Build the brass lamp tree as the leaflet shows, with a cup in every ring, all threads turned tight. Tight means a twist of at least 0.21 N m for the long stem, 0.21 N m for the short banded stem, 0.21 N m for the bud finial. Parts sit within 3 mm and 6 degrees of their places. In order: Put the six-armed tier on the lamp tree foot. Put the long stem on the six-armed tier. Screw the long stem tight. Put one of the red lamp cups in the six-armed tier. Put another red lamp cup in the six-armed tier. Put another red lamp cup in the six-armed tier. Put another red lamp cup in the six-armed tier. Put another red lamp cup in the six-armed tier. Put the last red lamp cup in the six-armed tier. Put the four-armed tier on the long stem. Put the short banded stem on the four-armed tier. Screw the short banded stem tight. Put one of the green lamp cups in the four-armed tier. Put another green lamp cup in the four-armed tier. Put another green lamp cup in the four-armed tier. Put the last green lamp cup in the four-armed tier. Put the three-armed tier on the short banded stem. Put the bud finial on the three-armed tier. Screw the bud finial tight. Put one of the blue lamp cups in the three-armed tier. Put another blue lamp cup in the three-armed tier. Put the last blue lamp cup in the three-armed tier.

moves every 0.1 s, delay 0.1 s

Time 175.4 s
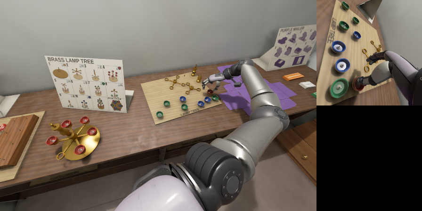C554 R580618375498600499408499539050t513508605i520571606m506571605r492534555e588575297 E469554

hold
R503501502
R500499500501500499500
hold
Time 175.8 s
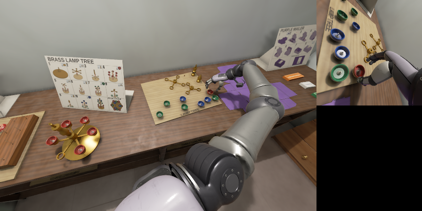C554 R586621378499600499409500541050t513508605i520571606m506571605r492534555e585571302 E469554

hold
hold
R499508499t500505500i500496500m500495500
R499517499
